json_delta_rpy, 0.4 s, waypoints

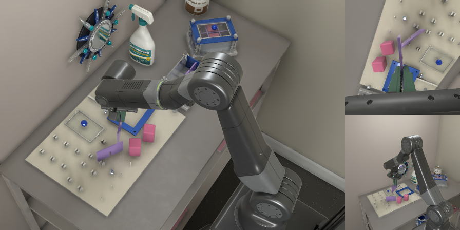R 596 19 197, 1 -2 -100, 86 51 0, 3. Base. Camera 78 642 1445, 26 -49 -83, -82 -57 8

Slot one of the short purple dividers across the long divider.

{"arm": {"position": {"x": -6.8, "y": -149.3, "z": 0.1}, "rotation": {"roll": -1.4, "pitch": -0.5, "yaw": 26.7}, "grip": 0.00}}
